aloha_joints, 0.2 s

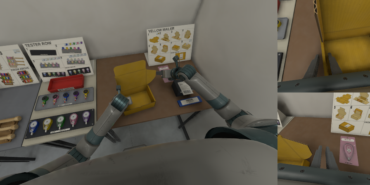R joints 12 41 -23 117 32 -61 35, 630 -278 144, 68 25 -68, 13 -97 -22, 15. L joints 13 7 -48 115 -7 -104 54, 486 34 46, 42 6 -91, 13 -99 0, 34. Torso joints 902. Base. Head -12 58. Camera 121 -17 763, 52 -11 -85, -21 -98 0
[0.222, 0.128, -0.839, 2.008, -0.117, -1.812, 0.940, 0.27, 0.212, 0.723, -0.400, 2.036, 0.557, -1.063, 0.604, 0.12, 0.902, 0.000, 0.000, 0.000, -0.210, 1.013]

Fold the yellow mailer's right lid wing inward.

[0.222, 0.129, -0.838, 2.006, -0.116, -1.811, 0.939, 0.00, 0.214, 0.661, -0.425, 2.103, 0.471, -1.157, 0.665, 0.00, 0.902, 0.000, 0.000, 0.000, -0.210, 1.012]
